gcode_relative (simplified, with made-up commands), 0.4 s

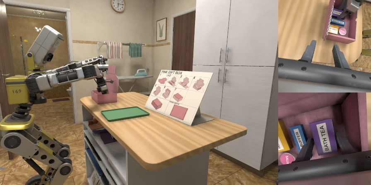R 503 -12 19, 22 0 -97, 1 -100 0, 59. L 573 250 193, 1 -65 -76, -100 -2 0, 43. Base. Camera 167 -1319 319, 43 88 -18, 90 -44 0

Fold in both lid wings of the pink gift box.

T1 G91 G1 X0.0 Y0.1 Z23.0 A0.0 B0.0 C0.0 S58.3
